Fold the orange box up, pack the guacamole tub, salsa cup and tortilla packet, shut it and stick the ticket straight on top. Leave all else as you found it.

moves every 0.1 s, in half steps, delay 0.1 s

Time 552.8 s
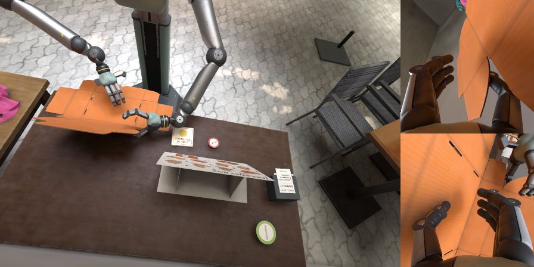C561 R426706400542563435534422447061t500450646i523528647m500528646r477528647e323632463 L451694358403493476511575435053t500536645i523465647m500466647r477466647e544650438

R482478544505502497500t500502499i500511500m500511500r500511500e474478523 L586502487
R480480548507502495500t500508500i500512500m500511500r500511500 L590500494
R479482546507502495500t500507500i500512500m500512500r500512500 L586496509499502488500t500504500i500497500m500497500r500496500
R479484546508502497500t500501500i500511500m500511500r500511500 L578494529501506466500t500507500i500494500m500493500r500493500
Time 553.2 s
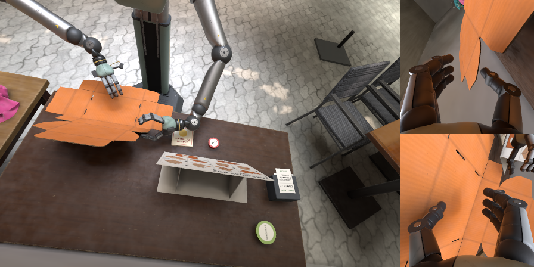C561 R421702410543564437530424443073t500451645i523542647m500541647r477541647e317628470 L470694356403497475514577438054t500536645i523465647m500465647r477465647e552646441

R480486548508502497500 L564494551505508451500i500494500m500494500
R481490547506502498500 L545498569507506447500e582372509
R481496550506502498500 L517500581509506445500
R481502550507502495500 L484502586509508445500
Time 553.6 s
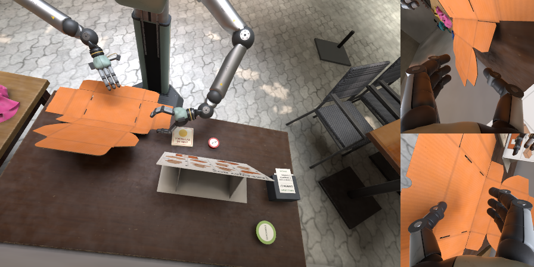C561 R417700420543567440528427438081t500450645i523549647m500548647r477548647e312625478 L480695370408535479540569440065t500542645i523460647m500460647r477459647e570620444

R484506550507502495500 L459504584507510444500
R484506550508502497500 L447506578507510444500
R485510549508502497500e488494528 L436510566509510445500
R487516548507502495500e491498526 L426516551507508447500
